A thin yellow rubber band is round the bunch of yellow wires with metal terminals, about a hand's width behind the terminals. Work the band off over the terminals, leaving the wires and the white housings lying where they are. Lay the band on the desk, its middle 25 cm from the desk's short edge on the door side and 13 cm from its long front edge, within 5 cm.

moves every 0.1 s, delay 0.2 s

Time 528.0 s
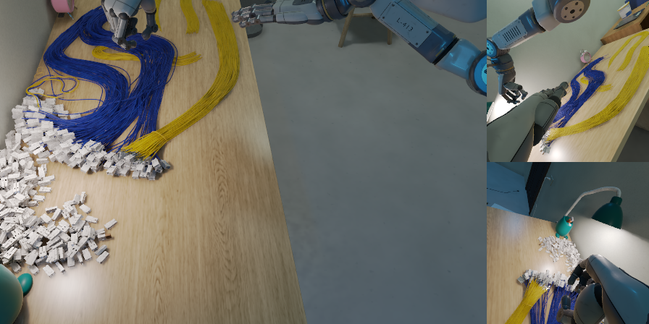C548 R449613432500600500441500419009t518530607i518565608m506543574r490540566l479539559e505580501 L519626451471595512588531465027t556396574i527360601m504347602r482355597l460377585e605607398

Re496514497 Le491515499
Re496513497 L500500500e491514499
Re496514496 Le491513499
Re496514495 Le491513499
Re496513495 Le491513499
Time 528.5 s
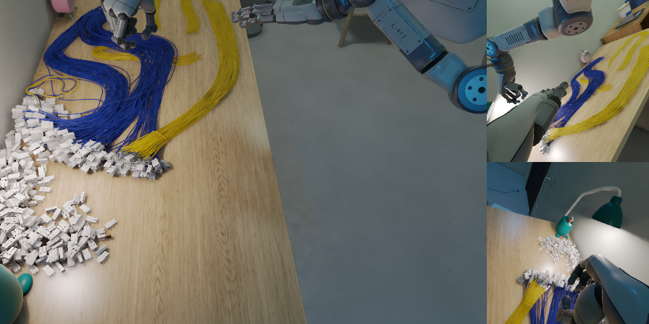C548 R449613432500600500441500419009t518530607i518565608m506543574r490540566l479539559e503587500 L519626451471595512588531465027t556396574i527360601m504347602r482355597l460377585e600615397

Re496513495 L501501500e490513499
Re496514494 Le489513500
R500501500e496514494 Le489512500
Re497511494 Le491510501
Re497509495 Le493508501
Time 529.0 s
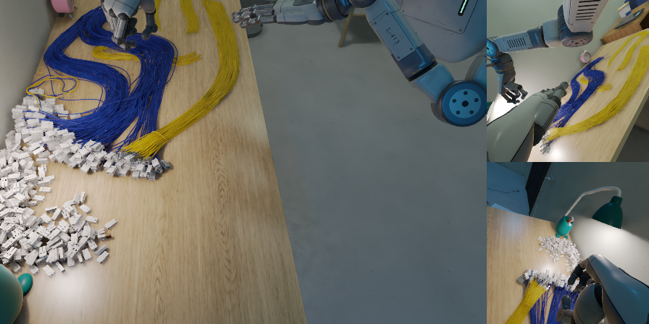C548 R449613432500600500441500419009t518530607i518565608m506543574r490540566l479539559e501595497 L519627451471595511588531465027t556396574i527360601m504347602r482355597l460377585e595622396

Re498507496 Le494506500
Re498506497 L500501500e495505500
Le496504501
hold
R500501500
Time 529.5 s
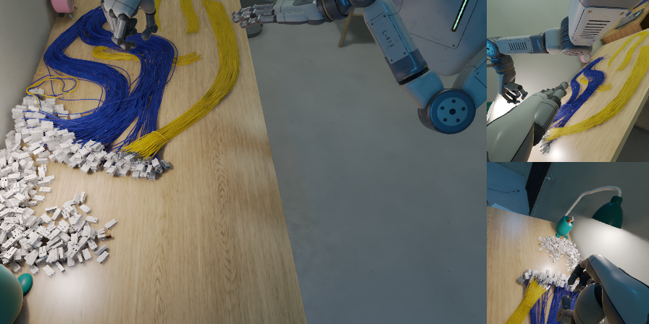C548 R449613432500600500441500419009t518530607i518565608m506543574r490540566l479539559e500600495 L519626452471595512588531465027t556396574i527360601m504347602r482355597l460377585e591627396

Re500502498 Le499502500
hold
hold
hold
hold
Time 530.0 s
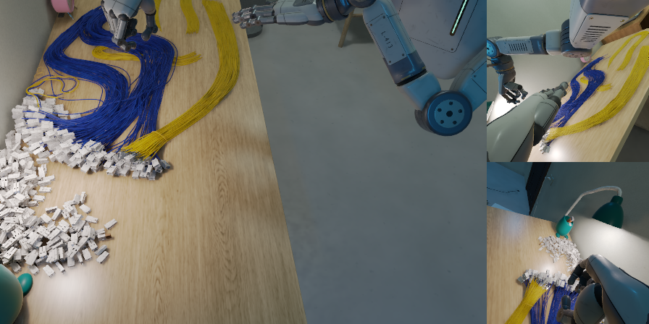C548 R449613432500600500441500419009t518530607i518565608m506543574r490540566l479539559e500601494 L519627451471595512588531465027t556396574i527360601m504347602r482355597l460377585e590628397

hold
R500503500e500503500 L500504500e500503500
R500508500e500508500 L500509500e500508500
R500514500e500514500 L500514500e500514500
R500518500e500518500 L500518500e500518500
R500523500e500521501 L500523500e501521500
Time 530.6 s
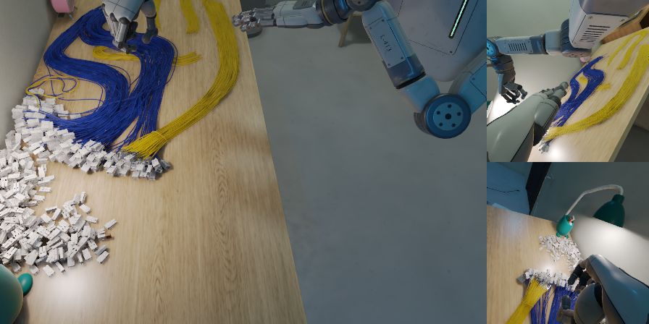C548 R449616432500600500441500419009t518530607i518565608m506543574r490540566l479539559e500602494 L519629451471595512588531465027t556396574i527360601m504347602r482355597l460377585e590629397

R500526500e501523502 L500526500e502523500
R500524500e501522501 L500524499e502522500
R500522500e500521501 L500522499e501521500
R500521500e500520500 L500521500e500520500
R500519500e500520500 L500520500e499520501
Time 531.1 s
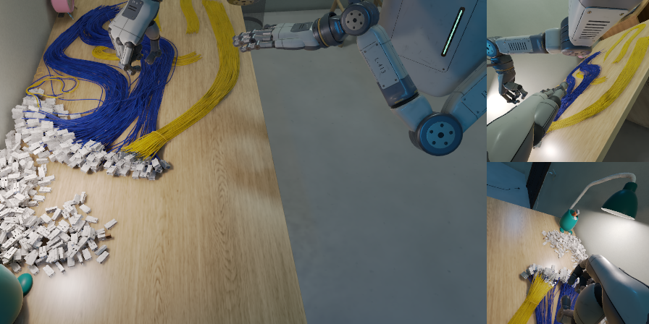C548 R449627432500600500441500419009t518530607i518565608m506543574r490540566l479539559e500614494 L519640451471595512588531465027t556396574i527360601m504347602r482355597l460377585e591640396

R500519500e500520499 L500519500e499520501
R500520500e500520499 L500519500e499519500
R500521500e500520500 L500520500e500519500
R500520500e500519500 L500520500e500519500
R500519500e500519500 L500519500e499519501
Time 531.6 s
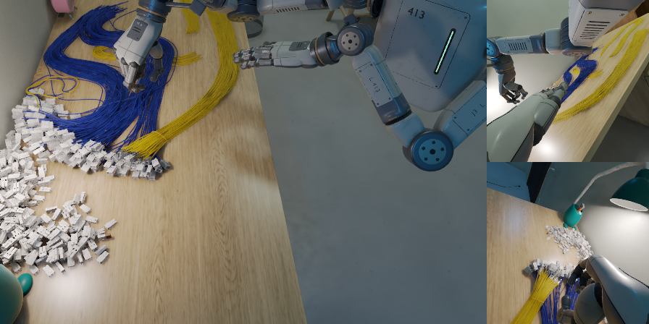C548 R449639432500600500441500419009t518530607i518565608m506543574r490540566l479539559e500625494 L519652451471595512588531465027t556396574i527360601m504347602r482355597l460377585e591651397

R500518500e500519500 L500519500e499519500
R500520500e500520500 L500520500e499520500
R500521500e500521500 L500521500e500521500
R500521500e500521500 L500521500e500521501
R500520500e500521500 L500520500e500520500
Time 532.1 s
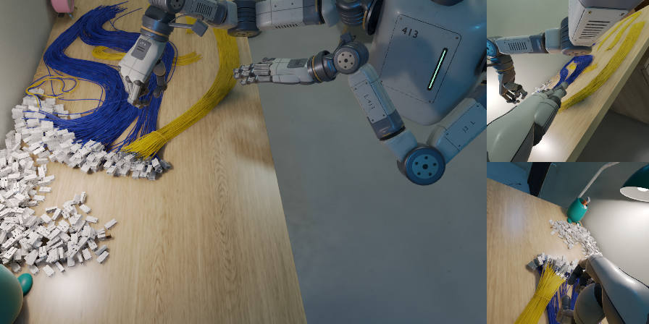C548 R449650432500600500441500419009t518530607i518565608m506543574r490540566l479539559e500635494 L519663451471595512588531465027t556396574i527360601m504347602r482355597l460377585e591662396

R500520500e500520500 L500519500e499520500
R500520500e500521500 L500520500e499520500
R500517500e499519499 L500517500e498519501
R500513500e499516498 L500513500e497515501
R500508500e499510498 L500507500e498509500
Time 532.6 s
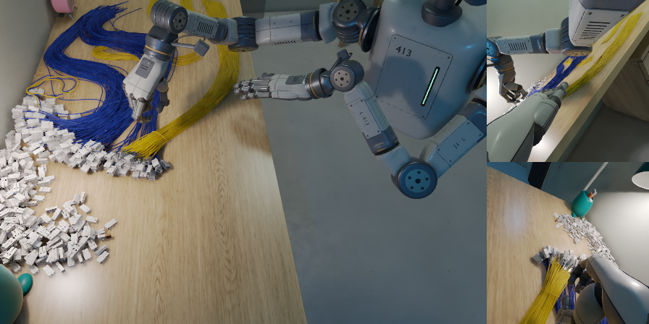C548 R449661432500600500441500419009t518530607i518565608m506543574r490540566l479539559e500647494 L519674451471595512589531465027t556396574i527360601m504347602r482355597l460377585e591673396

hold
R500500500
hold
hold
hold
R501508499 L493503504500502500500e496494497
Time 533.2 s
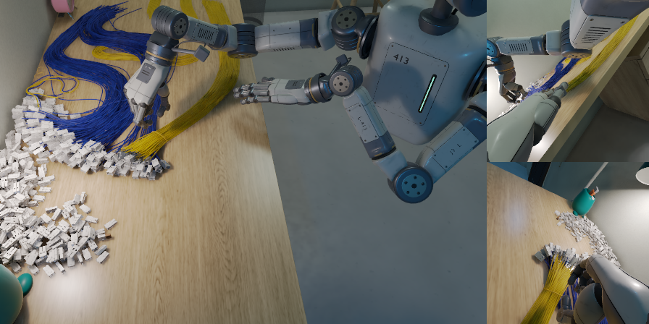C548 R449663432500600500441500419009t518530607i518565608m506543574r490540566l479539559e500651494 L519676451471595512588531465027t556396574i527360601m504347602r482355597l460377585e590678397

R502515498 L485505510500505501500e492487494
R502517497 L476506515501508502500e487481494
R501516497 L470507519501510503500e484477497
R501515498 L467507521501511503500e481473501
R501512498 L468507521502511503500e482473504
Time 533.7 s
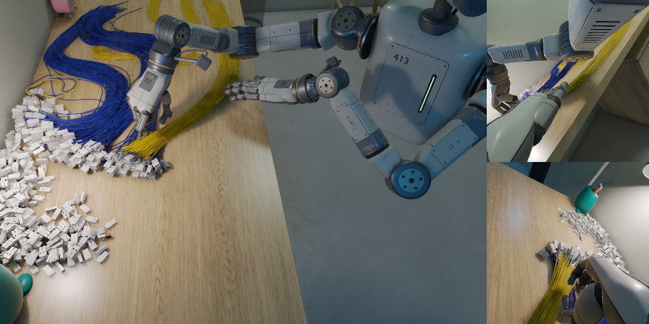C548 R450669431500600500441500419009t518530607i518565608m506543574r490540566l479539559e500653495 L511679456471594515585533458027t555396574i527360601m504347602r482355597l460377585e587673395

R501509498 L474506516502509502500e485476505
R501506498500501500500 L481504511501506502500e489482505
R501504500 L490502506e494491503
Le499498501
Ri499500500
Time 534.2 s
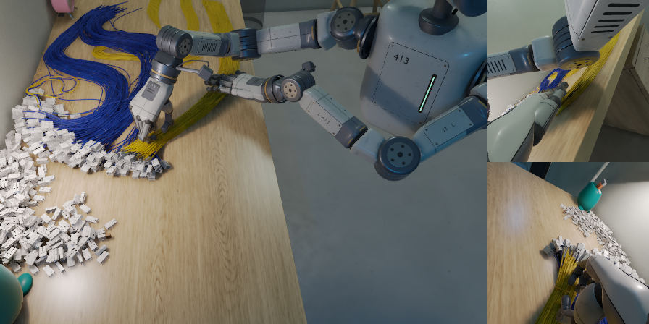C548 R450674430500600500440500420009t518530607i518564608m506543574r490540566l479539559e501655496 L497681465470593521576536446027t556396574i527360601m504347602r482355597l460377585e578659397

R500502500
hold
Rt500501500
Rt500505500i500496501
hold
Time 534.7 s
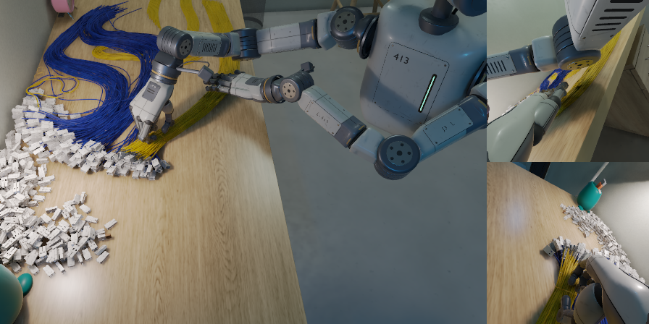C548 R450674430500600500440500420009t518529607i518564607m506543574r490540566l479539559e502655496 L497681465470593521576537446027t556396574i527360601m504347602r482355597l460377585e578659397

Ri501495500
Ri501494500
Rt500501500
Rt500497500i501494500
Ri501494499
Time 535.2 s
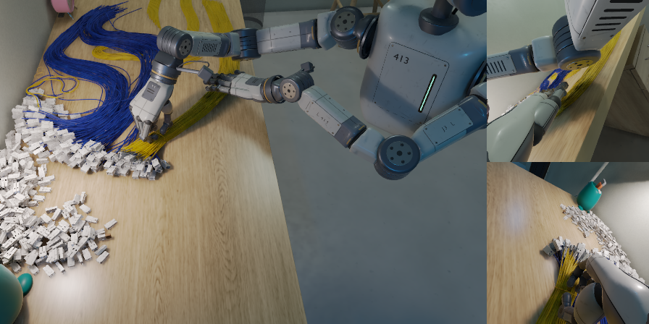C548 R450674430500600500440499420002t518534607i518560608m506543574r490540566l479539559e501655496 L497681465470593521576537446027t556396574i527360601m504347602r482355597l460377585e578659397

Ri501494499
Ri500494499
Ri500495499
Ri501495499
Ri501495499
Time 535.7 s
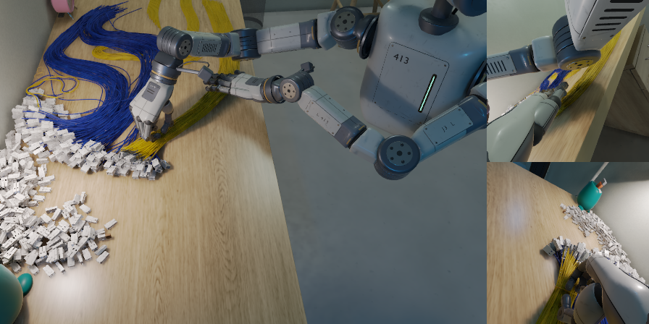C548 R450674430500600500440500420002t517531607i519553608m506543574r490540566l479539559e502655496 L497681465470593521576537446027t556396574i527360601m504347602r482355597l460377585e578659397

Rt500502499i500499499
Rt500505498i500497498m500500498r500500499l500500499
Rt501508497i501495497m500500497r500500497l500500497
Ri501495497m500500497l501500497
Rt500506498i501495497m500500497r500500497
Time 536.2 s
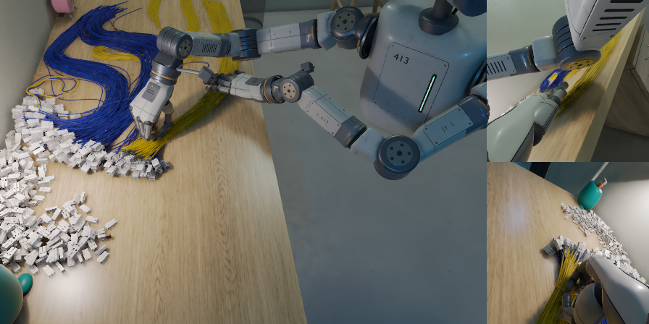C548 R450675430500600500440500420000t518534606i520549607m506543573r490540565l479539559e502655496 L497681465470593521576537446027t556396574i527360601m504347602r482355597l460377585e578659397

Rt500506498i501495497m500500497r500500497l501501498
Rm500500497l500500498
Rm500500497r500500497l500500498
Rm500500497l500500498
Rm500500497r500501497l500501498
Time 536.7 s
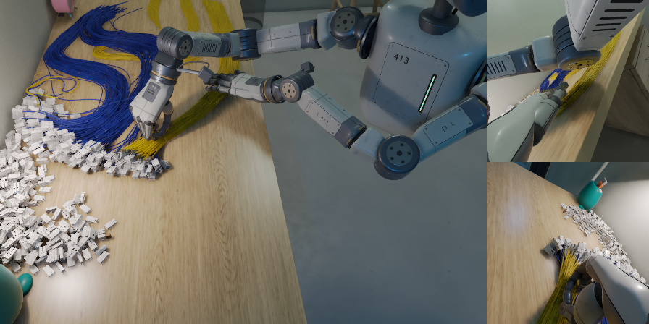C548 R450675430500600500440500420000t518538605i520547606m506544568r491540561l479540555e502655496 L497681465470593521576537446027t556396574i527360601m504347602r482355597l460377585e578659397

R500496501m500500497l500501498
R502490502
R506485507m500501498r499501499l500501499
R511484512t500506498i501494497r499501499l500501499
R514486517m500501499
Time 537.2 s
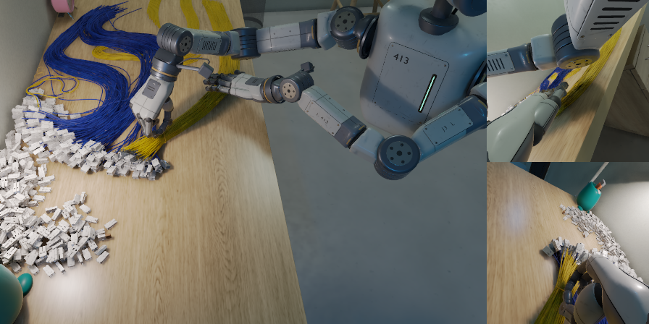C548 R451672431500600500440500420000t518538605i520547606m507544564r491541557l479541552e501655497 L497681465470593521576537446027t556396574i527360601m504347602r482355597l460377585e578659397

R515488519r500501499
R515491519
R515493517r500501499
R512492513
R508491509
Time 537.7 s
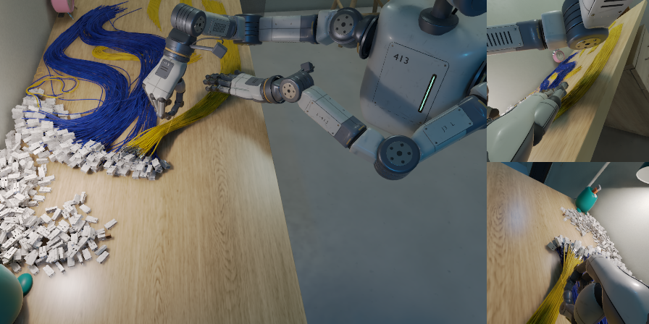C548 R458666440499600500440500420000t518538606i520548607m506545563r490542556l478542551e504651507 L497681465470593521576537446027t556396574i527360601m504347602r482355597l460377585e578659397

R503488504t501506497
R499484499
R493482493
R488484487
R486488483
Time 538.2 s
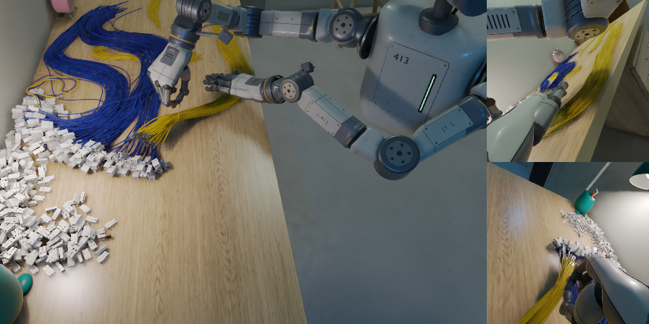C548 R460659442500600500440500420000t518538606i520547607m506545563r490543556l478542551e504647511 L497681465470593521576537446027t556396574i527360601m504347602r482355597l460377585e578659397

R486491482
R486494482
R486497483
R491500488
R496500495
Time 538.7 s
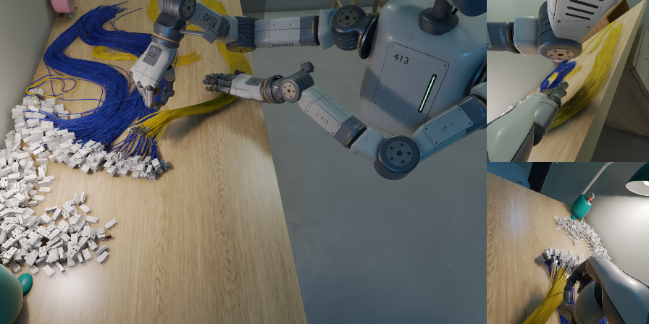C548 R453654433500600500440500420000t518538606i520547607m506545563r490543556l478542551e499647495 L497681465470593521576537446027t556396574i527360601m504347602r482355597l460377585e578659397

hold
hold
hold
hold
hold
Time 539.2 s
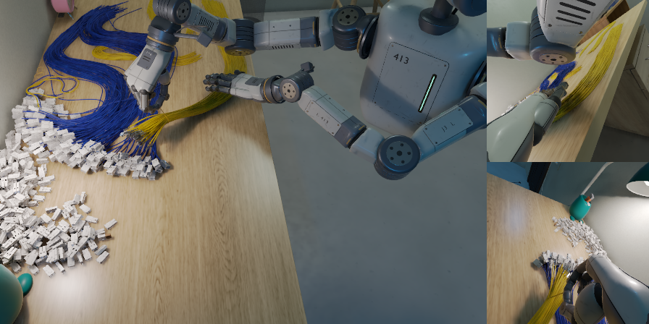C548 R451654431500600500440500420000t518538606i520547607m506545563r490543556l478542551e498647491 L497681465470593521576537446027t556396574i527360601m504347602r482355597l460377585e578659397

hold
hold
hold
hold
hold
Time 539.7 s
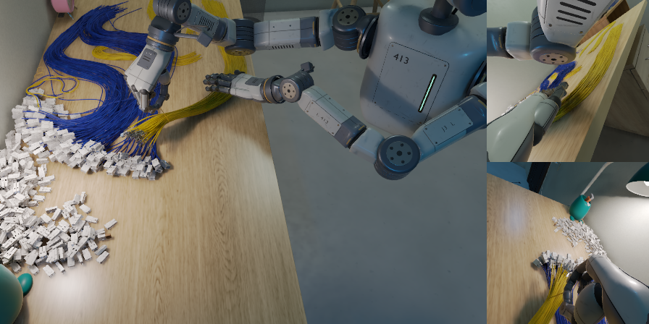C548 R451654431500600500440500420000t518538606i520547607m506545563r490543556l478542551e498647491 L497681465470593521576537446027t556396574i527360601m504347602r482355597l460377585e578659397

hold
hold
hold
hold
hold
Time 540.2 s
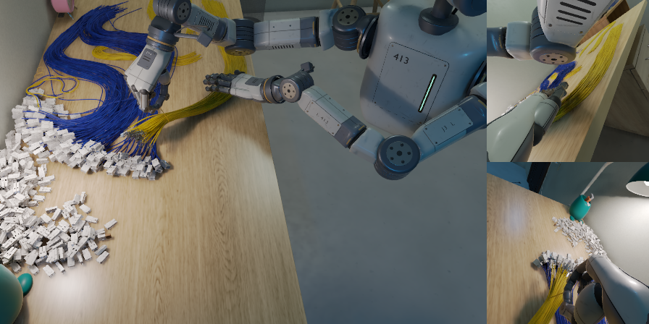C548 R451654431500600500440500420000t518538606i520547607m506545563r490543556l478542551e498647491 L497681465470593521576537446027t556396574i527360601m504347602r482355597l460377585e578659397

hold
hold
hold
hold
hold
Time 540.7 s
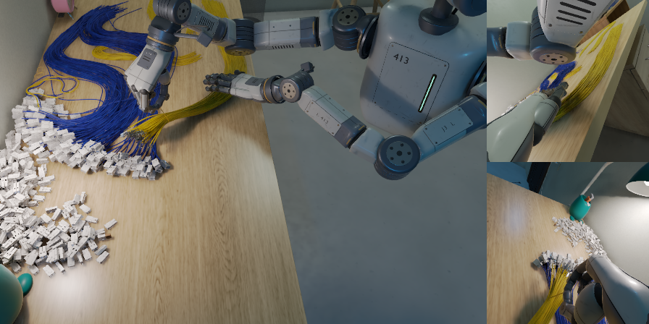C548 R451654431500600500440500420000t518538606i520547607m506545563r490543556l478542551e498647491 L497681465470593521576537446027t556396574i527360601m504347602r482355597l460377585e578659397

hold
hold
hold
hold
hold
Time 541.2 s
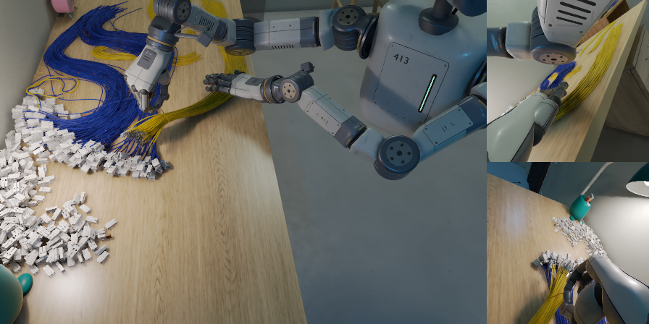C548 R451654431500600500440500420000t518538606i520547607m506545563r490543556l478542551e498647491 L497681465470593521576537446027t556396574i527360601m504347602r482355597l460377585e578659397

hold
hold
L499509501e500498498
L498517502e499495497
L499518501e500496497
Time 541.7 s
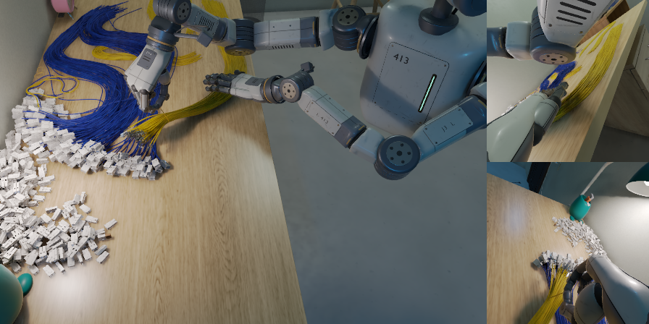C548 R451654431500600500440500420000t518538606i520547607m506545563r490543556l478542551e498647491 L497682465470593521576537446027t556396574i527360601m504347602r482355597l460377585e578659397

R499499499 L500515500e500497497
R497500496 L500512499e500499498
R495501494500501500500 L500510499i500497496
R490501492499503502500 L500508499i500499498l500500501
R485501491497504503500 L500507499i500499498
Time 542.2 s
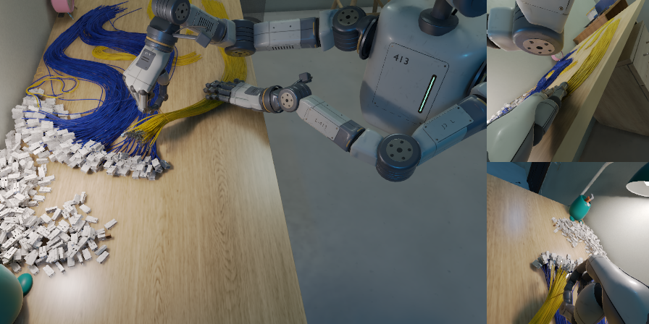C548 R450654430500600500440500420000t518538606i520547607m506545563r490543556l478542551e498647490 L496689465469592522575538447029t556396574i527357598m504347602r482355597l460377584e578657396

R482500491496505503500 Li500499497
R482500491496506503500 Lt500500501i500499497
R490499485497506503500 Li500499497
R498499479497505503500 Li500500497l500502502
R503499476497505503500 Lt501501501i501499496
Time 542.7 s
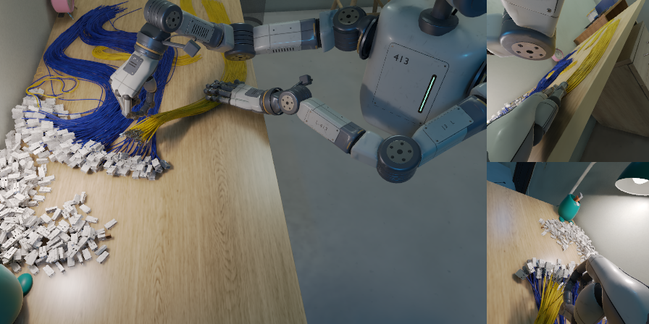C548 R442655425495600495433493426000t518537607i520547607m506545563r490543556l478542551e498647486 L496690465468592523575539447029t556396574i527355596m504347602r482355597l460376584e578658395

R502499477497505503500 Li501500498r500500501
R493498485497505503500 Lt500501502i500502503m501500500l500502502
R483498494497504503500 Li499502504
R478499499498504503500 Li499502504r500502503l500502502
R479498499498504503500 Li500500501
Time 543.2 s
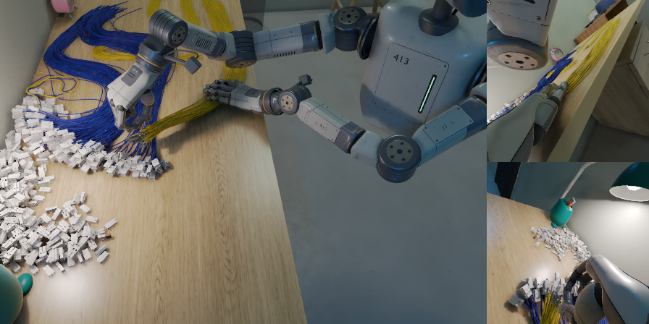C548 R441654415489599490427486433000t517537607i520547607m506545563r490543556l478542551e498648480 L496690465468592522575539447030t556396574i527356595m504347602r482353596l460377584e578658396

R488498491498504502500 Lt501502502i500501501r500502502
R497498484498504503500 Lr501501501l501502502
R501498482498504503500 Lt501501502i500501501
R499499483498504503500i501495495 Lr500501501
R494498488498504502500
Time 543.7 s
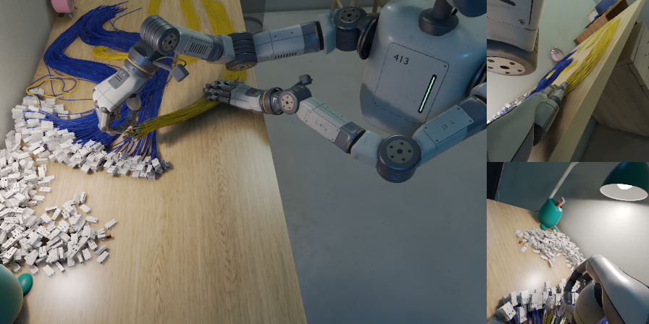C548 R434653411484598488424480439000t517537607i520547608m506545563r490543556l478542551e498647475 L496689465468592522575539447030t556396575i527357597m505347602r482354596l460378585e578658396

R490499492498504502500 Lt501501501r500501500
R488498495498503502500 Lt500501501r500501500l500501501
R490498495498503502500 Lr500501500l500500501
R493498493 Lt501501500r500501498
R497497490 Lr500500497
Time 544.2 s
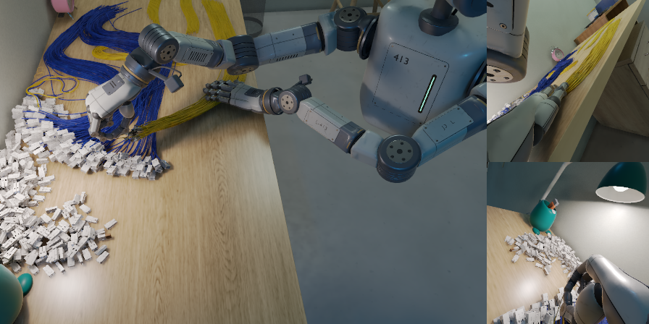C548 R430653406480597486420475445000t517536607i520547607m507545563r490543556l478542551e498646470 L496689465468592522575539447029t555396575i527357597m505347602r482354596l460378585e578658396

R497496491
R496497493 Lr500501502l501502502
R496498496 Lr500502504
hold
Lt503501501m499500500r500500501
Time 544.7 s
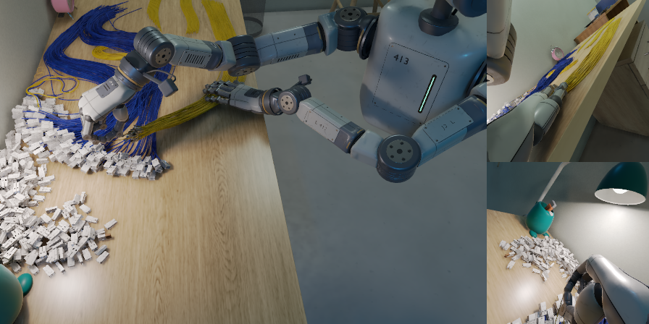C548 R428652403479597486420474446000t517536607i520547607m507545563r490543556l478542551e499644466 L496690465468592522576539447030t554396574i526356596m505347602r482355595l460377585e578658396

Lr500500501
hold
Li501502502l501501502
Lt503502501i501502503
Ll501502502
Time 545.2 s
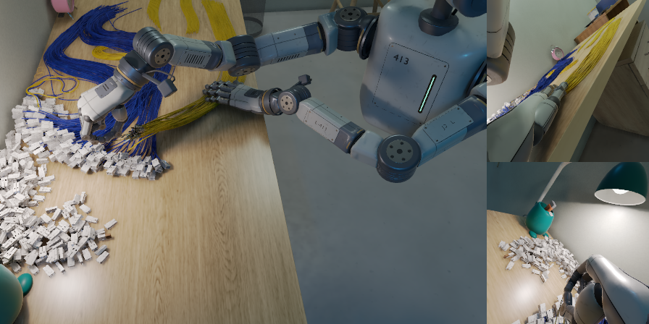C548 R428652402478597486420474446000t517537606i520547607m507545563r490543556l478542551e499643466 L496690465468592522576539447029t555396574i526356596m504347602r482354597l460377585e578658396

Lr500502502l501500500
Ll501501501
Ll501502501
Li501503503
Lt503502502
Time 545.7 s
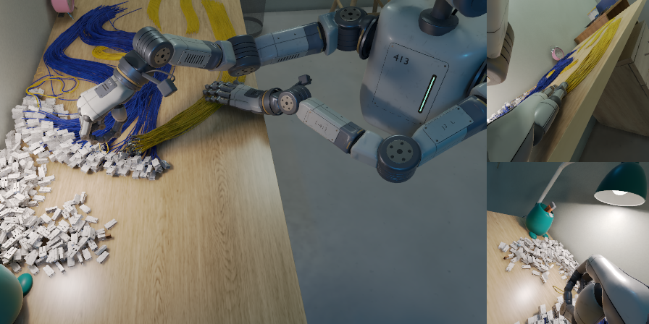C548 R428651402478597485420474446000t517537606i520547607m507545563r490543556l478542551e499643465 L496690465468592522576539447030t555396574i526355596m504347602r482355597l461377585e578658396

Lr501501502
Ll500501502
L502505501498501499500i502503503
Lr500501500
Lr500500499l500500501
